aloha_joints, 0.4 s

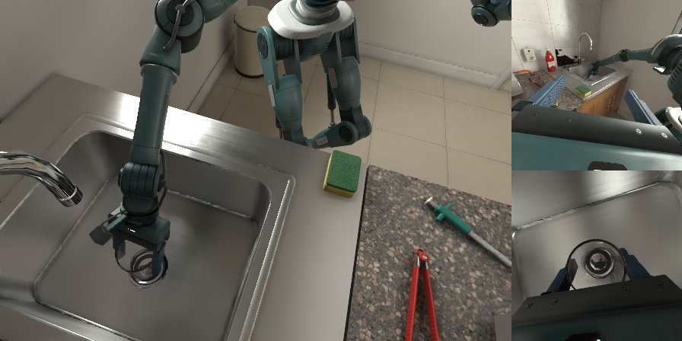R joints 52 70 -85 41 -85 34 21, 421 -752 712, 31 -35 -89, -74 -67 0, 78. L joints 40 38 -19 109 123 -69 125, 422 83 1094, -6 -100 -7, -99 7 -14, 110. Torso joints 336. Camera 683 -651 1367, -46 30 -84, 46 89 7
[0.695, 0.659, -0.337, 1.894, 2.147, -1.202, 2.190, 1.00, 0.912, 1.227, -1.483, 0.712, -1.484, 0.601, 0.372, 0.71, 0.336]

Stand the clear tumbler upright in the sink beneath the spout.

[0.694, 0.659, -0.336, 1.894, 2.148, -1.203, 2.190, 1.00, 0.899, 1.213, -1.478, 0.690, -1.467, 0.592, 0.353, 0.61, 0.336]
